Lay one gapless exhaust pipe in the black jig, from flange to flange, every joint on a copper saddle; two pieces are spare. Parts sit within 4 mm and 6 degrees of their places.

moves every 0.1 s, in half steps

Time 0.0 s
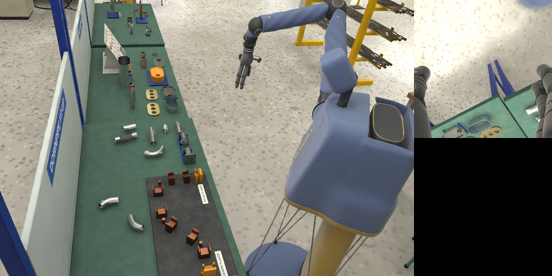C537 R575734717500600500462500408152t500408677i515590678m485590678e682621710

R502496496
hold
R500498498
Re496500508
Re496496510
Re496492510
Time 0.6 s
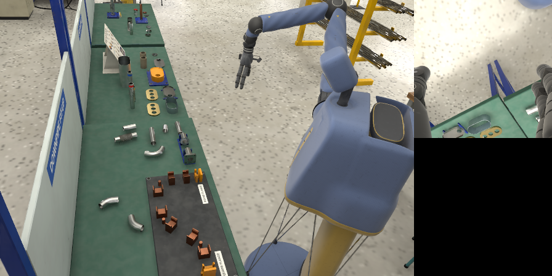C537 R574734717500600500462500408152t500408677i515590678m485590678e681620711

Re496494512
R502498496e496492514
Re496488514
Re494486514
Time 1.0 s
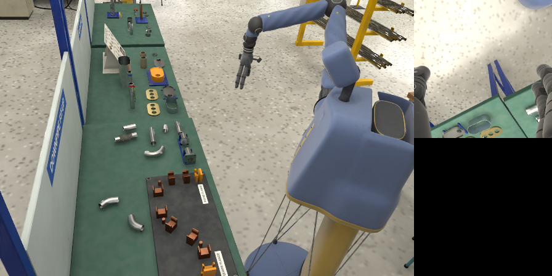C537 R575735717500600500462500408152t500408677i515590678m485590678e680617713

Re494484516
Re494484516
Re494484516
Re494484516
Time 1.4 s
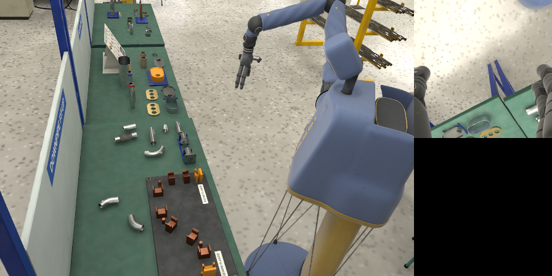C537 R575735717500600500462500408152t500408677i515590678m485590678e679612715

R502496496e492482516
Re492482516
Re492482516
Re490482514
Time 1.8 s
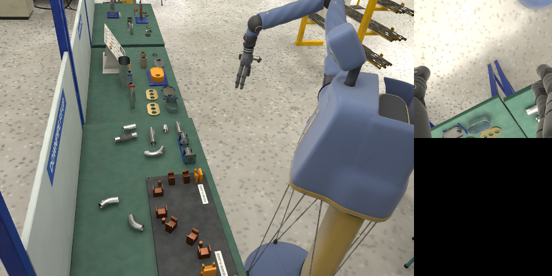C537 R575735717500600500462500408152t500408677i515590678m485590678e676607718

Re490482514
Re490482514
R502496496e490482514
Re490482514
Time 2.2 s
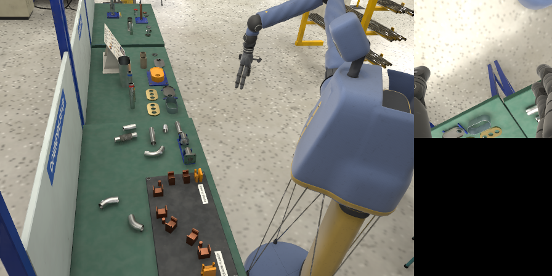C537 R575735717500600500462500408152t500408677i515590678m485590678e674602720

R502496496e490482514
Re492484512
R502496496e494490508
Re496492508
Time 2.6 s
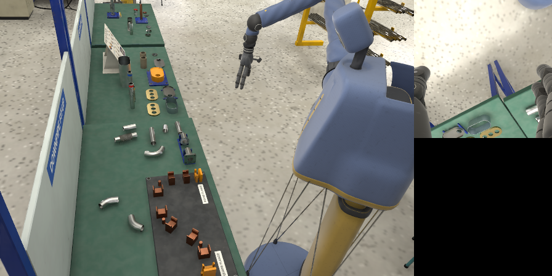C537 R575735717500600500462500408152t500408677i515590678m485590678e672597722

hold
Re498496506
hold
hold
